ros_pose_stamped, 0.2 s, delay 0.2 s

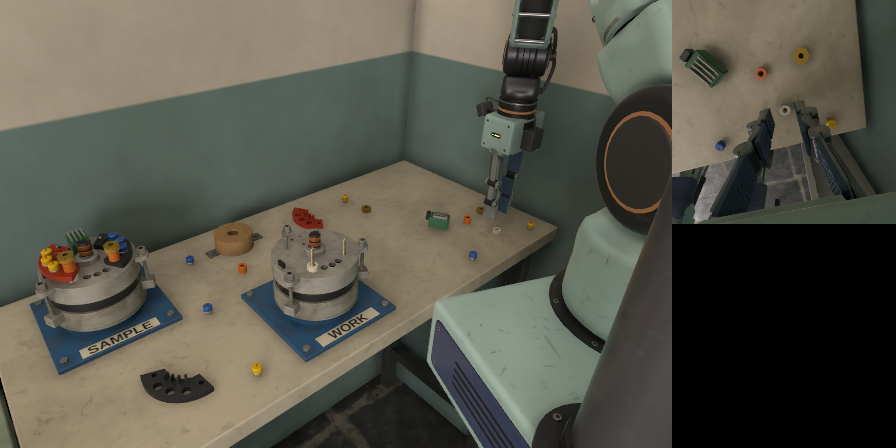R 494 -190 58, 0 0 -100, 36 -93 0, 29. Base. Camera -203 349 513, 82 -25 -52, -29 -96 0
pose: {position: {x: 0.4936, y: -0.1897, z: 0.0585}, orientation: {x: -0.983, y: -0.185, z: 0.002, w: 0.000}}
gripper: {position: 0.0291}
base: {forward: 0.0000, left: 0.0000, turn_left: 0.000}

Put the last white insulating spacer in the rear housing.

pose: {position: {x: 0.4899, y: -0.1905, z: 0.0450}, orientation: {x: -0.983, y: -0.183, z: 0.001, w: -0.001}}
base: {forward: -0.0001, left: 0.0000, turn_left: 0.000}
